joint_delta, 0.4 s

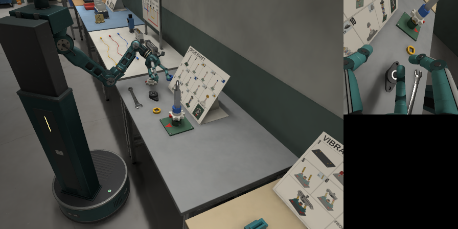R joints 40 31 103 -44 -90 145, 298 -436 122, -64 -50 -58, -67 73 12, 54, tips 0 -70 153, 24 14 153, -7 4 152. Torso joints 586. Base. Camera -900 -857 839, 76 21 -62, 27 -96 1

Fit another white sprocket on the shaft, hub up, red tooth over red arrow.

R371464525483494542499t500500500i500500500m500500500 B500500500
